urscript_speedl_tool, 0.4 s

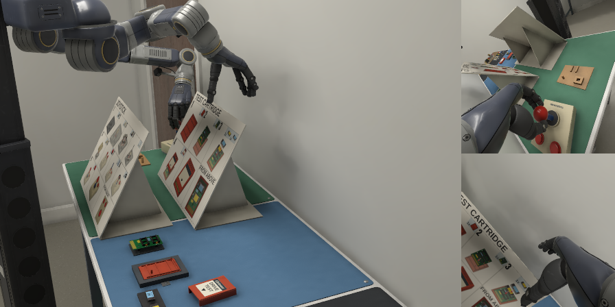R -18 343 1421, 0 100 0, 80 0 60, 96, tips 15 -12 123, 21 106 124, 4 106 125, -13 107 122, -28 104 102. L -209 554 1891, 1 100 0, 19 0 98, 27, tips 15 -25 124, 24 -67 125, 6 -67 125, -10 -43 56, -22 -42 51. Base. Camera 666, -1 34 94, 100 4 0

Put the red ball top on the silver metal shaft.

speedl(in_tool([0.000, 0.000, 0.000, 0.00, 0.00, 0.00]), a=5) # right
rq_move(0) # right
set_thumb([0.000, 0.000, 0.000]) # right
set_index([0.000, 0.000, 0.000]) # right
set_middle([0.000, 0.000, 0.000]) # right
set_ring([0.000, 0.000, 0.000]) # right
set_little([0.000, 0.000, 0.000]) # right
speedl(in_tool([0.000, 0.002, 0.000, 0.01, 0.00, -0.08]), a=5) # left
rq_move(173) # left
set_thumb([-0.001, 0.046, 0.010]) # left
set_index([0.004, -0.029, 0.005]) # left
set_middle([0.001, -0.022, 0.005]) # left
set_ring([0.000, 0.000, 0.000]) # left
set_little([0.000, 0.000, 0.000]) # left
set_base([0.000, 0.000, 0.000])
